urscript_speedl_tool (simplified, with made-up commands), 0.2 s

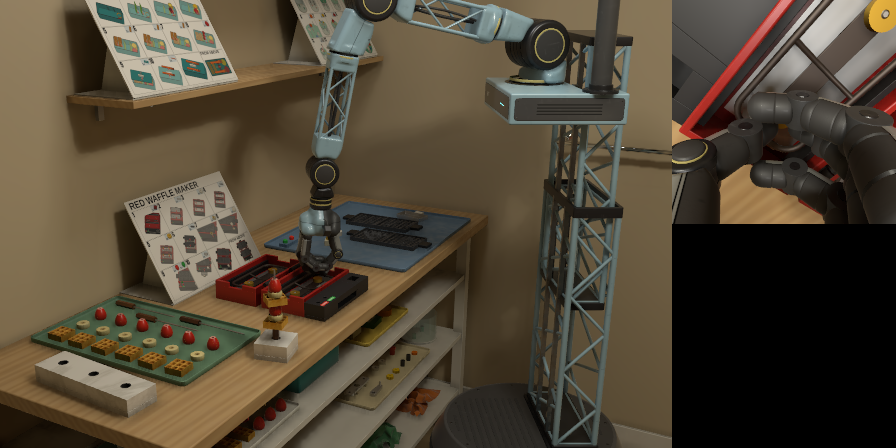R -52 759 2057, -6 100 -1, -98 -6 -19, 8, tips 0 -17 176, 30 -16 152, 0 14 178, -30 -16 152. Camera 825, 0 29 96, 100 0 0

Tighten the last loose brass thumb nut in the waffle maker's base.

speedl(in_tool([0.001, 0.002, 0.001, -0.02, 0.12, -1.83]), a=5)
rq_move(242)
set_thumb([0.000, 0.000, 0.000])
set_index([0.000, 0.000, 0.000])
set_middle([0.000, 0.000, 0.000])
set_ring([0.000, 0.000, 0.000])
